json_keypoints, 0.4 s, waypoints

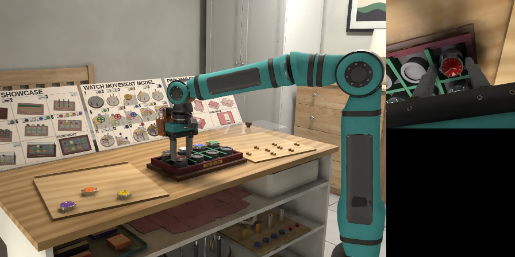R 646 4 69, 1 2 -100, 42 91 2, 54. Base. Camera 47 1175 485, 42 -88 -23, -90 -43 1
{"arm": {"points": [645.0, 1.3, 189.2, 630.4, -29.9, 68.5, 661.4, 36.9, 69.9]}, "base": [0.0, 0.0, 0.000]}

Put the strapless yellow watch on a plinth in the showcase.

{"arm": {"points": [648.4, 16.7, 212.4, 633.0, -16.4, 92.3, 664.0, 50.5, 92.5]}, "base": [0.3, 0.3, 0.000]}
